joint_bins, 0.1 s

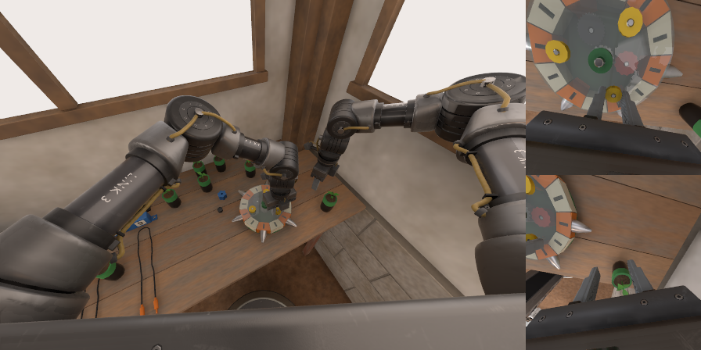R joints 98 29 -117 95 -66 4 105, 541 -242 972, 0 0 -100, 77 -63 0, 50. L joints 92 -17 -123 78 -57 9 -152, 459 -78 907, 0 0 -100, 35 -94 0, 27. Torso joints 832. Base. Head -3 50. Camera 127 -4 1523, 64 -3 -77, -5 -100 0

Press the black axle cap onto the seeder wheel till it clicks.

128 128 128 128 128 128 128 116 125 129 133 126 122 124 155 98 128 128 128 128 128 128
